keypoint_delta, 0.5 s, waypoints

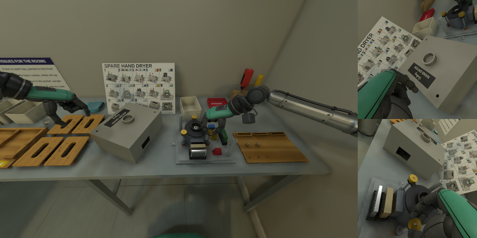R 137 375 345, -1 100 -1, -92 0 40, 14, tips 15 32 124, 25 60 124, 5 63 125, -10 43 56, -22 42 51. L -375 287 328, 1 100 0, -67 0 -74, 39, tips 15 -9 124, 15 -84 126, 7 -43 74, -10 -40 66, -22 -39 60. Base. Camera 480, 0 66 75, 100 0 0

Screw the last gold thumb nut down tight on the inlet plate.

R498499500483501500516501500t507533485i497488495m500483491r500500500l501498502 L500500500500501500500501500t500500500i500500500m500500500r500500500l500500500 B500500500
